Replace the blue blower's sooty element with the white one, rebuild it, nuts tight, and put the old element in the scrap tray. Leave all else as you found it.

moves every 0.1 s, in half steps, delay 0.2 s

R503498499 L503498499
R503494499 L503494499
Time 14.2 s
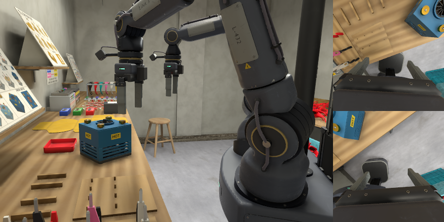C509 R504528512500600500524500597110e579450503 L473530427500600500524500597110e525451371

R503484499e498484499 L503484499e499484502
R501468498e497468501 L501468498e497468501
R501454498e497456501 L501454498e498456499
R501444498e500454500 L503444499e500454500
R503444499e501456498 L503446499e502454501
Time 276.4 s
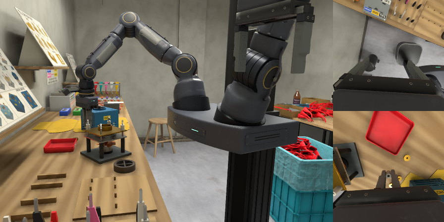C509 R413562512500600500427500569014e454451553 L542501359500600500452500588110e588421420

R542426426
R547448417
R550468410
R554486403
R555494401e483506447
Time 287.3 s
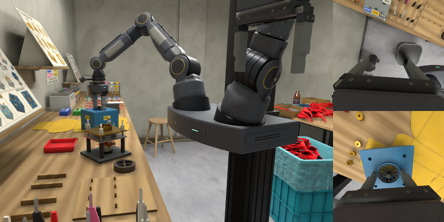C509 R410555570500600500427500569068e471446573 L542501360500600500452500588110e588421419

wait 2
R503478499
R503458497
R507444486
R514442467
R522442440
R529442419
R532442407
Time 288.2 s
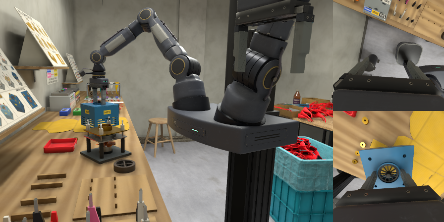C509 R411546567500600500427500569068e475441571 L542501360500600500452500588110e588421419

R534440406e531466473
R533442408
R534440406
R532442405
R532442405
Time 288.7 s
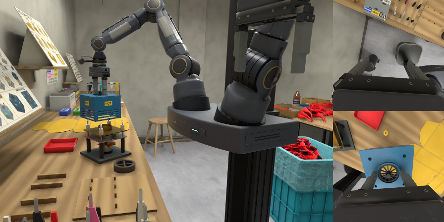C509 R419531545500600500427500569068e483431563 L542501359500600500452500588110e588421419

R534448402
R536456400
R536470400
R536480396
R536492394
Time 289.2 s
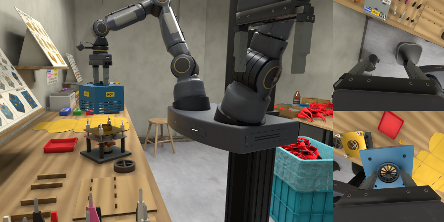C509 R427519520500600500427500569068e487426557 L542501359500600500452500588110e588421419

R536496394
R538498395e452516474
R537496398
R531498414
R524498434
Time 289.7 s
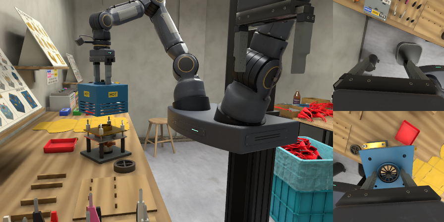C509 R436516493500600500427500569068e479428551 L542501359500600500452500588110e588421419

R514502462
R507506486
R503506499
hold
hold
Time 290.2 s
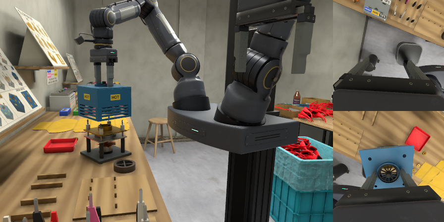C509 R441517478500600500427500569068e472431545 L542501359500600500452500588110e588421420

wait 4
R501498504
hold
hold
hold
R502518501
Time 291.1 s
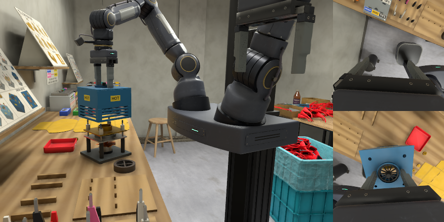C509 R441518478500600500427500569068e472431545 L542501359500600500452500588110e588421420

R502542501
R502562501
R502564501
R501566503
R503568503e464528489
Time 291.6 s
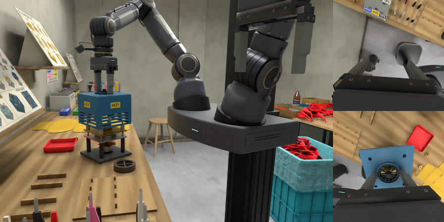C509 R441526478500600500427500569068e468433543 L542501359500600500452500588110e588421419

R503566503
R502556501
R502540501
R502522501
R501508503
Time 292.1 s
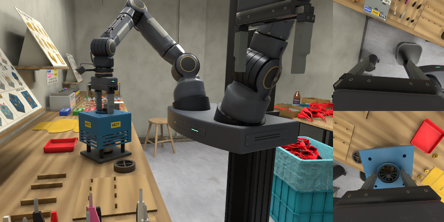C509 R441543478500600500427500569068e460440540 L542501359500600500452500588110e588421420

hold
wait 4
R502498501
R502500501
R502504501
R502508501
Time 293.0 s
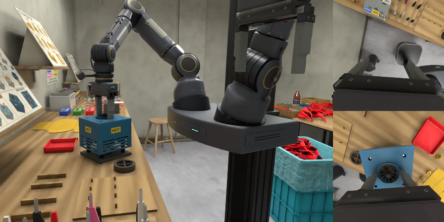C509 R441547478500600500427500569068e458441539 L542501359500600500452500588110e588421420

R502510501
R502508501500502500500
R501508503
R501508503
R501508503
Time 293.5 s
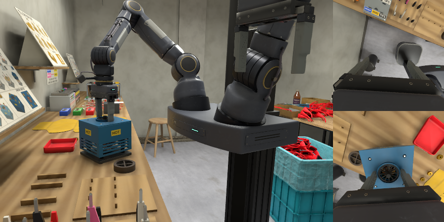C509 R441549478500600500428500569068e457442538 L542501359500600500452500588110e588421420

R502506501
R502508501
R502506501
hold
hold
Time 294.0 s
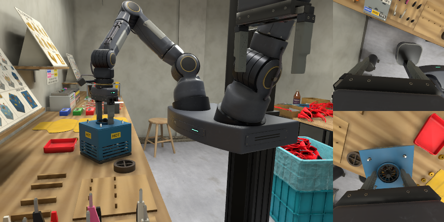C509 R441552478500600500428500569068e456443537 L542501359500600500452500588110e588421420

R502500501500500500518
hold
hold
hold
hold
hold
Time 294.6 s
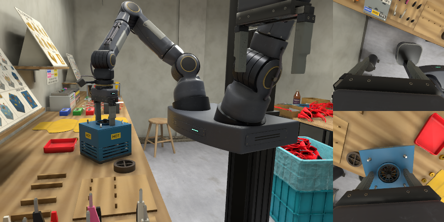C509 R441552478500600500428500569086e456444537 L542501359500600500452500588110e588421420

R501488503
R501468503
R498458518500498500500
R491464542500494500500
R486480574500492500500
R482492598500490500500e537486567
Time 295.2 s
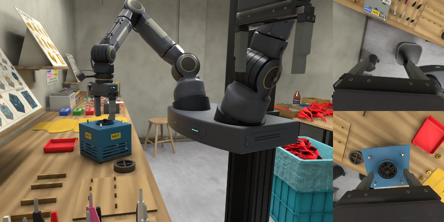C509 R441546480500600500427500568086e459441539 L542501359500600500452500588110e588421420

R479498610500488500460
R477500617500488500460
R478502613500488500460
R477508615500488500500
R481526606500488500460
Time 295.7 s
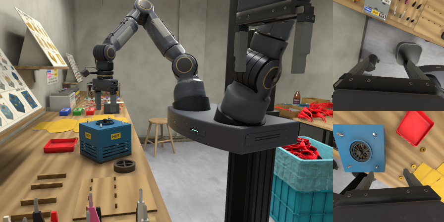C509 R435545505500600500421500561086e469437554 L542501359500600500452500588110e588421420

R482554589502490501467
R487582570502492501500
R491600548e446558525
R494600534500496500500
R496586524
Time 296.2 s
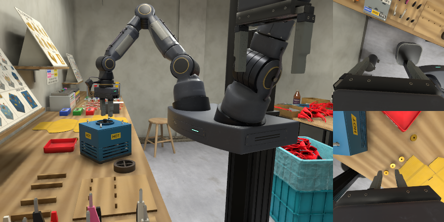C509 R430558528500600500416500554036e470440563 L542501359500600500452500588110e588421419

R498564516
R500536511
R500516506501498503500
hold
hold
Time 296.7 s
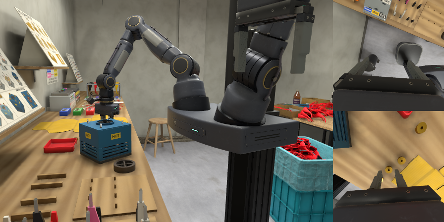C509 R429575533501600500415501553036e460452566 L542501359500600500452500588110e588421419

hold
hold
R504512501
R504524501
R502530501
R500524500
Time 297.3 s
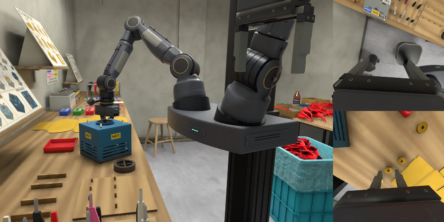C509 R429577533500600500415500552036e459453565 L542501359500600500452500588110e588421419

R502518501
R503510499
R502504501
hold
hold
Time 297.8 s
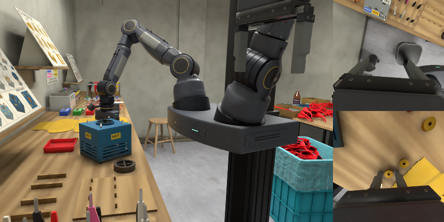C509 R429582533500600500415500552036e455457565 L542501359500600500452500588110e588421419

R502498501498500499475
hold
R502500501
hold
hold
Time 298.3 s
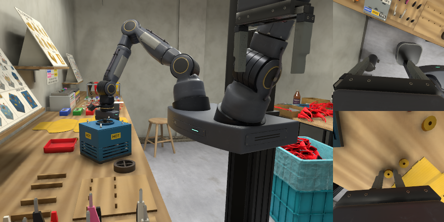C509 R429583533500600499415500552024e455457565 L542501359500600500452500588110e588421419

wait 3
R503480499
R503460499
R505446493502494501500
R511444487500486500500
R513438475500474500500
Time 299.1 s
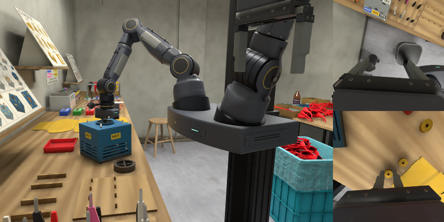C509 R429579533500600499415500552023e457454565 L542501359500600500452500588110e588421419

R520438469500466500500
R522436463500462500500e532466499
R522438463500464500500
R521436465500462500500
R522440463500462500500
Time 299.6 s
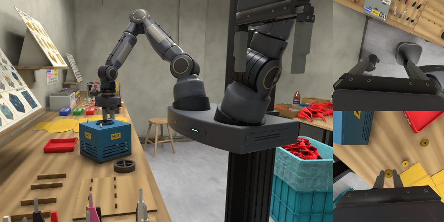C509 R432565528500600500406500534023e465445564 L542501359500600500452500588110e588421419

R523444461500462500500
R523448459500462500500
R523458461500464500500
R522466463500466500500
R521476465499464497500
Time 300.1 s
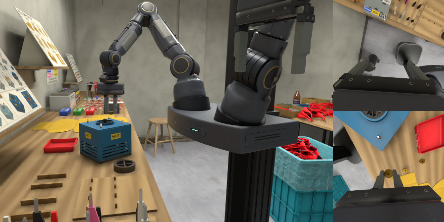C509 R438549517500600500400500498023e473437562 L542501359500600500452500588110e588421419

R520484469498464499500
R518488468500462500500
R520492467500462500500
R519494464500462500500e484512498
R521498465500462500500
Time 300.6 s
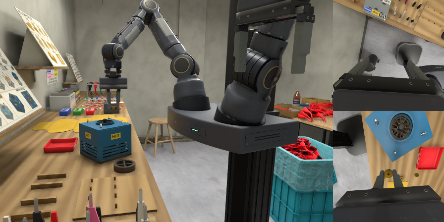C509 R443543508500600500406500466023e474435560 L542501359500600500452500588110e588421419

R521498465500462500500
R522498463498462499500
R522500463500462500500
R521500465500462500500
R521498465500462500500
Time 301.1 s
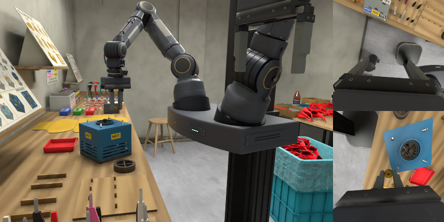C509 R448542499500600500423500436023e469438559 L542501359500600500452500588110e588421419

R521498465498464499500
R522498463498464499500
R522498463499462502500
R522498463499462502500
R521500465500462500500
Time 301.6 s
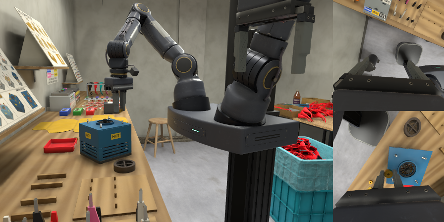C509 R453542489501600500448500415023e463441554 L542501359500600500452500588110e588421419

R521500465500464500500
R520500469500466500500e474520478
R515502478500476500500
R506506489498488499500
R503506499
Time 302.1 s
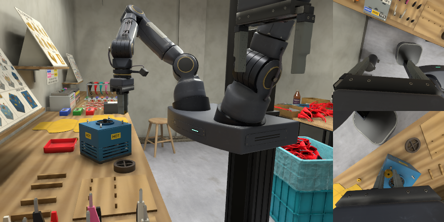C509 R458543480500600500479500402023e457445548 L542501359500600500452500588110e588421420

hold
hold
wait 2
R500500500
R497504501
R497506501
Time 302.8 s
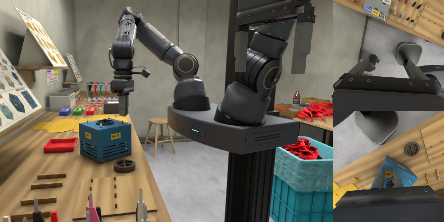C509 R459544478500600499484500401023e455447547 L542501359500600500452500588110e588421420

R497506501
R496506501
R495508502
R497508503
R499508502
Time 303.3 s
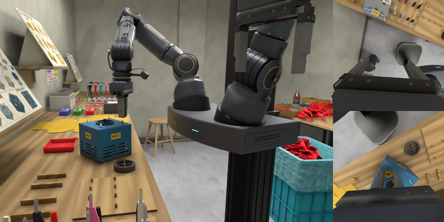C509 R458546478500600499484500401023e454448546 L542501359500600500452500588110e588421420

R502510501
R502510501
R501510503
R501510503
R502510501
